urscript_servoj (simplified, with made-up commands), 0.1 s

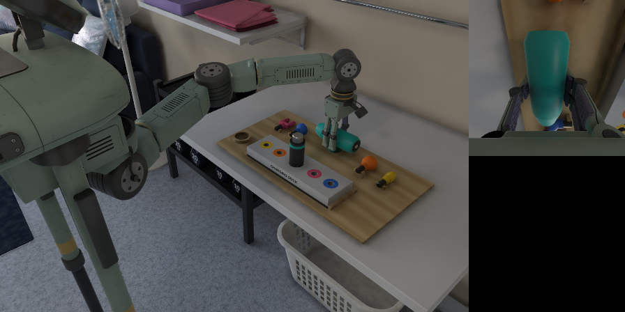R joints -15 99 93 58 82 93 52, 865 -165 49, 1 1 -100, -100 10 -1, 51. Torso joints 617. Base. Camera -52 -693 738, 55 60 -59, 71 -70 -5
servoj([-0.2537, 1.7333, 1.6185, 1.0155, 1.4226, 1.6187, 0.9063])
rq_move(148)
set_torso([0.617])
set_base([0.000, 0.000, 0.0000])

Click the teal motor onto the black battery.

servoj([-0.2532, 1.7355, 1.6176, 1.0141, 1.4211, 1.6208, 0.9078])
rq_move(168)
